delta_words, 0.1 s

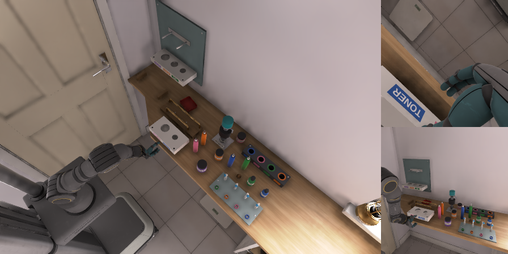R -175 1173 578, 71 21 68, -15 98 -15, 57, tips 13 5 104, 18 74 106, 3 74 105. Base. Camera 1223, 1 86 52, 100 -1 0

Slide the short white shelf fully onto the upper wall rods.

R right 3 away 4 tipaway 0 open 1t500500501i500501500m500500501 B500500500
